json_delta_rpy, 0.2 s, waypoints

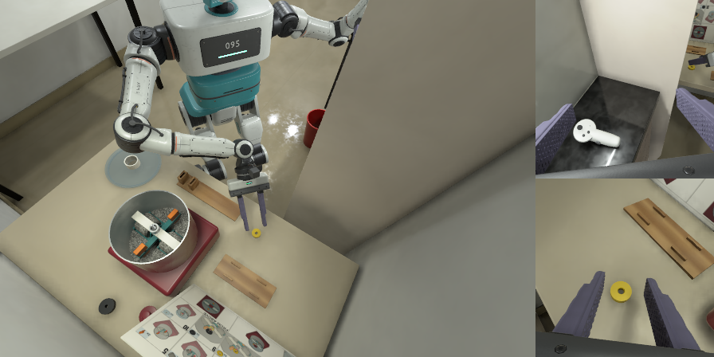R 618 -131 816, 73 -14 -67, -18 -98 1, 50. L 393 392 1137, 72 -46 -52, -50 -86 6, 128. Base. Camera 854 -280 1627, -40 29 -87, 45 89 8

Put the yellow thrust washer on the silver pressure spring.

{"right": {"position": {"x": 11.2, "y": -0.1, "z": -25.0}}, "left": {"position": {"x": 0.9, "y": -0.4, "z": -0.7}}, "base": {"forward": -0.1, "left": 0.0, "turn_left": 0.0}}
